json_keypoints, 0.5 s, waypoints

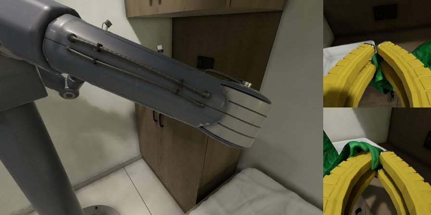R 588 -189 1079, 80 60 0, 60 -80 -1, 0. L 565 -15 1149, 91 -36 -20, -37 -93 0, 2. Camera -66 -660 1260, 71 52 -47, 58 -81 -2
{"right": {"points": [491.6, -260.9, 1078.9, 581.9, -181.2, 1079.4, 594.0, -197.6, 1079.1]}, "left": {"points": [455.6, 29.2, 1173.6, 560.5, -24.9, 1149.4, 568.7, -4.3, 1149.3]}}

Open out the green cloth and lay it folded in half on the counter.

{"right": {"points": [481.6, -197.7, 1211.4, 572.4, -133.4, 1165.6, 582.7, -151.1, 1165.5]}, "left": {"points": [458.1, 17.8, 1078.6, 562.6, -35.7, 1051.8, 570.2, -17.2, 1051.9]}}
